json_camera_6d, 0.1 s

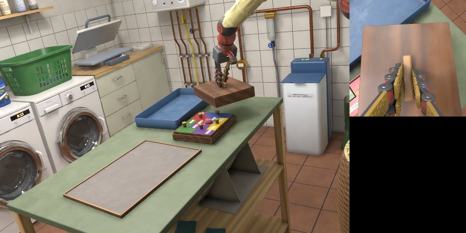R 210 -161 1611, 1 70 72, 93 -28 26, 16. Camera 629, -17 -92 -35
{"arm": {"position": [0.210, -0.161, 1.611], "rotation": [-0.377, -0.660, 0.650, 0.926, -0.277, 0.255], "gripper": 0.016}}

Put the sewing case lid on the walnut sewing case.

{"arm": {"position": [0.189, -0.149, 1.588], "rotation": [-0.228, -0.698, 0.679, 0.970, -0.224, 0.095], "gripper": 0.000}}
